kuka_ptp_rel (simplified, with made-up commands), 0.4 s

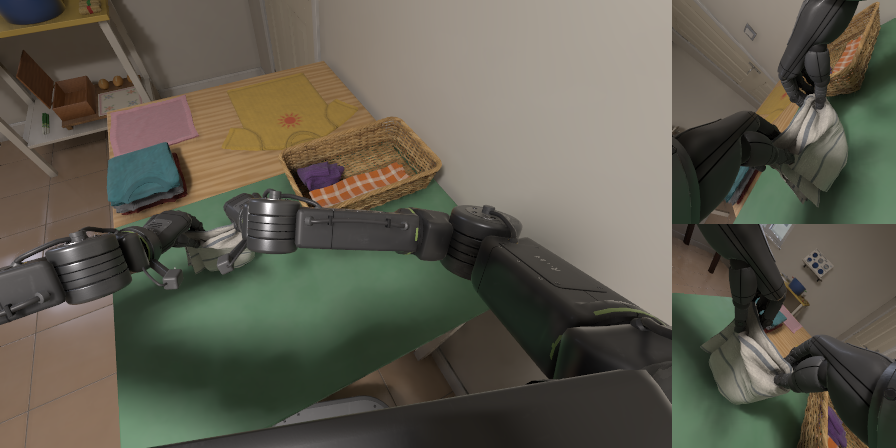R joints 54 12 -78 107 16 -74 57, 468 119 931, 18 10 -98, 84 51 21, 0, tips 14 41 104, 18 55 105, 4 53 106, -11 48 102, -23 50 92. L joints 71 73 -98 133 20 -48 71, 451 209 932, 20 -6 -98, -94 29 -20, 2, tips 13 -39 105, 18 -54 106, 3 -53 106, -10 -46 102, -23 -46 92. Torso joints 753. Base. Head -8 55. Camera 125 -8 1412, 57 -8 -82, -14 -99 0

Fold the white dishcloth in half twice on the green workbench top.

R: PTP_REL {A1 2.08, A2 -0.01, A3 1.86, A4 0.72, A5 -1.93, A6 1.40, A7 0.29}
R: GRIP(0.5)
R: SET_thumb({thumb_x 0.0, thumb_y -1.1, thumb_z 0.6})
L: PTP_REL {A1 1.49, A2 2.48, A3 2.92, A4 0.61, A5 -1.05, A6 2.68, A7 0.41}
L: GRIP(0.0)
SET_torso({t1 0.9})
